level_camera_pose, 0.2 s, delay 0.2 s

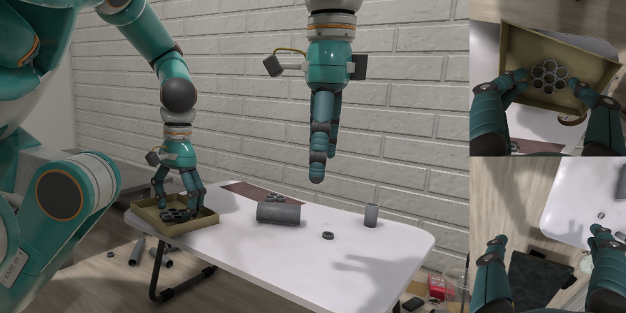R 117 101 474, 0 100 0, 27 0 96, 126, tips 0 -75 146, 12 74 147, -12 74 147. L -115 275 734, -2 100 0, -82 -2 58, 65, tips 0 42 146, 12 -40 147, -12 -40 147. Camera 560, 1 21 98, 100 -3 0
R529525368500600500527500596126t500500500i500500500m500500500 L471569433498600500418498558065t500500500i500500500m500500500

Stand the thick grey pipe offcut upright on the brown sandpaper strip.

L476559433477597497424484563059t500497500i500502500m500502500
